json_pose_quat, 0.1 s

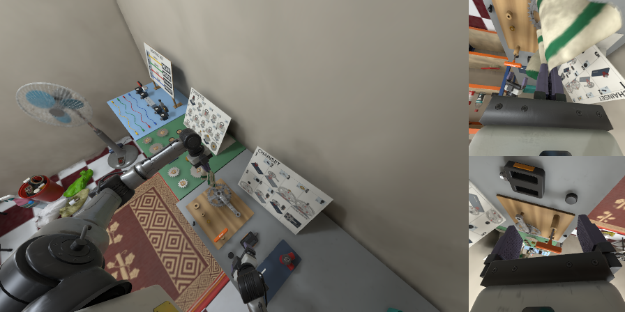R 238 16 129, 30 36 -88, -94 -2 -33, 94. L 434 362 279, -7 -37 -93, 98 -20 0, 2. Base. Head 35 57. Camera 217 41 949, 44 31 -84, 58 -81 0
{"right": {"position": [0.238, 0.016, 0.129], "rotation": [0.244, -0.714, 0.656, 0.011], "gripper": 0.094}, "left": {"position": [0.434, 0.362, 0.279], "rotation": [0.122, 0.759, 0.622, -0.146], "gripper": 0.002}, "base": [0.000, 0.000, 0.000], "head": [0.619, 0.999]}

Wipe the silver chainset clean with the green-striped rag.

{"right": {"rotation": [0.244, -0.715, 0.656, 0.011]}, "left": {"position": [0.435, 0.361, 0.279], "rotation": [0.122, 0.759, 0.623, -0.146], "gripper": 0.001}, "head": [0.621, 1.000]}
